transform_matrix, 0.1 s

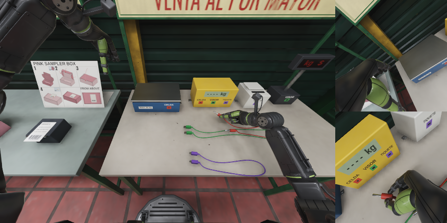R 537 -317 864, 37 76 -54, 67 -62 -41, 3, tips 15 34 123, 16 60 125, 7 45 63, -10 43 57, -22 42 52. L 545 220 1159, 0 0 -100, -100 0 0, 96, tips 15 12 123, 21 -106 124, 4 -106 125, -13 -107 122, -28 -104 102. Base. Camera 103 -1 1342, 70 0 -71, 0 -100 0
right matrix: 0.650 0.666 0.365 0.537 0.211 -0.620 0.756 -0.317 0.730 -0.414 -0.544 0.864; gripper: 0.003; thumb: 0.015 0.034 0.123; index: 0.016 0.060 0.125; middle: 0.007 0.045 0.063; ring: -0.010 0.043 0.057; little: -0.022 0.042 0.052
left matrix: 0.000 -1.000 -0.003 0.545 -1.000 0.000 0.001 0.220 -0.001 0.003 -1.000 1.159; gripper: 0.096; thumb: 0.015 0.012 0.123; index: 0.021 -0.106 0.124; middle: 0.004 -0.106 0.125; ring: -0.013 -0.107 0.122; little: -0.028 -0.104 0.102
base: 0.000 0.000 0.000

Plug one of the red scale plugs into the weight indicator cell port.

right matrix: 0.748 0.460 0.479 0.544 -0.031 -0.696 0.717 -0.293 0.664 -0.551 -0.506 0.869; gripper: 0.000; thumb: 0.017 0.046 0.120; index: 0.018 0.048 0.121; little: -0.021 0.042 0.051
left matrix: 0.000 -1.000 -0.002 0.545 -1.000 0.000 0.000 0.220 0.000 0.002 -1.000 1.159
